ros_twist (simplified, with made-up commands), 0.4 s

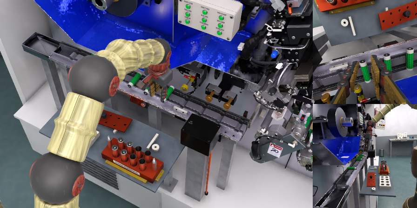R 655 303 236, 14 16 -98, -11 98 15, 28. Base. Camera -29 -457 1428, 42 47 -78, 73 -68 -2

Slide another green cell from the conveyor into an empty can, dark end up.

twist: {linear: {x: 0.051, y: 0.014, z: -0.044}, angular: {x: -0.23, y: -0.43, z: 0.36}}
gripper: {position: 0.028}
cmd_vel: {linear: {x: 0.000, y: 0.000}, angular: {z: 0.000}}
